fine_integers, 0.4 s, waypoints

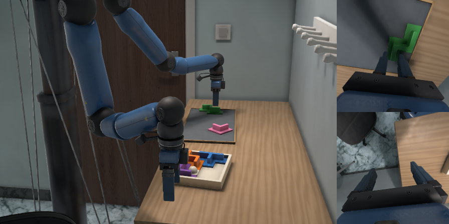R 399 -446 135, 0 0 -100, 0 100 0, 94. L 470 601 68, -1 0 -100, 0 100 0, 30. Base. Camera 560 -1437 682, -16 94 -31, 99 16 -2
39887,-44576,13492,5,31400,-26,9400,46959,60089,6838,-58,-31356,41,2982,0,0,0

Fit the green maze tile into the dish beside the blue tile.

39889,-44626,13462,5,31400,-23,9400,46880,60329,3262,149,-31407,2,2982,0,2,-1
